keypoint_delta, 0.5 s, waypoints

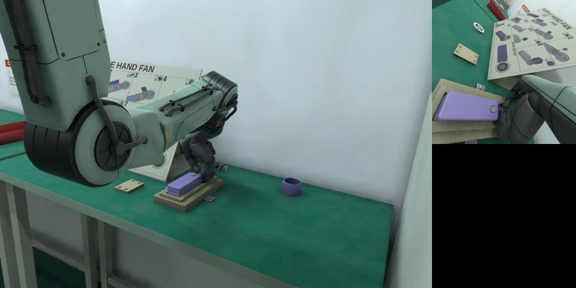R -17 338 811, 24 96 10, -52 4 86, 3, tips 22 39 128, 25 68 130, 8 54 76, -14 52 67. Camera 368, 2 30 95, 100 -5 0

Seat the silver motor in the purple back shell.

R500507499498500504503500497t502518491i504482490m500500501r500499501
